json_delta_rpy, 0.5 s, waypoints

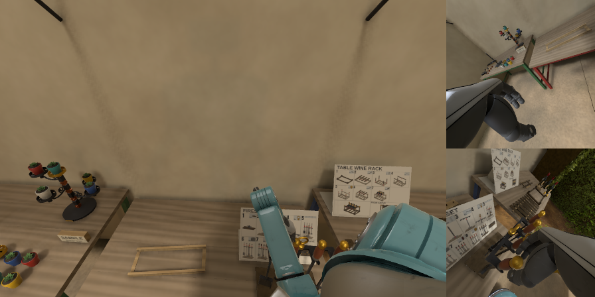R 249 -449 1077, 13 14 -98, -69 -70 -19, 35, tips 15 22 124, 21 72 125, 4 72 125. L 95 420 983, 0 0 -100, -100 0 0, 49, tips 15 -15 124, 21 -79 126, 4 -79 125. Base. Head -41 33. Camera 81 -58 1706, 64 -55 -54, -65 -76 0

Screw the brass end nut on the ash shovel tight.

{"right": {"position": {"x": 0.6, "y": 2.2, "z": 3.3}, "rotation": {"roll": -0.1, "pitch": -0.1, "yaw": 64.5}, "grip": 0.37, "thumb": {"thumb_x": 0.2, "thumb_y": 0.5, "thumb_z": 0.0}, "index": {"index_x": 0.0, "index_y": -0.1, "index_z": 0.0}, "middle": {"middle_x": 0.0, "middle_y": 0.1, "middle_z": 0.0}}, "left": {"position": {"x": -0.6, "y": -0.2, "z": 0.1}, "thumb": {"thumb_x": 0.1, "thumb_y": 0.5, "thumb_z": 0.0}, "index": {"index_x": 0.0, "index_y": -0.1, "index_z": 0.0}, "middle": {"middle_x": 0.0, "middle_y": -0.1, "middle_z": 0.0}}, "base": {"forward": -0.2, "left": 0.0, "turn_left": 0.0}, "head": {"pan": 0.1, "tilt": 0.0}}
